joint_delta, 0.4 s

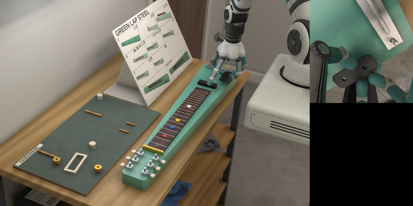R joints 49 45 109 0 26 131, 379 -371 61, 0 0 -100, -100 0 0, 26, tips 0 -24 133, 111 -36 130, 11 16 132, -11 16 132, -108 -35 134. Torso joints 811. Base. Camera -56 1243 976, 35 -77 -54, -90 -44 4

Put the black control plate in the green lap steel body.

R518493523598461391486t500504497i500500500m499496498r501497498l498499498 B500500500
